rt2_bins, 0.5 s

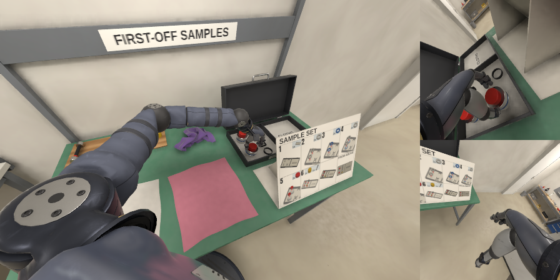R 387 -472 1225, 0 0 -100, 100 0 0, 96, tips 15 -12 123, 21 106 124, 4 106 125, -13 107 122, -28 104 102. L 647 110 920, 1 0 -100, -81 59 -1, 58, tips 15 -10 124, 24 -83 125, 6 -83 125, -10 -40 63, -21 -39 59. Base. Head 32 46. Camera 119 42 1460, 59 36 -72, 52 -85 0

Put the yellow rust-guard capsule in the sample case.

0 128 128 128 128 128 128 0 128 128 128 128 128 128 128 128 128 128 128 128 128 128 128 121 159 157 128 128 128 102 128 128 128 128 128 128 128 128 128 128 128 130 128 128 128 128 128 128 128 128
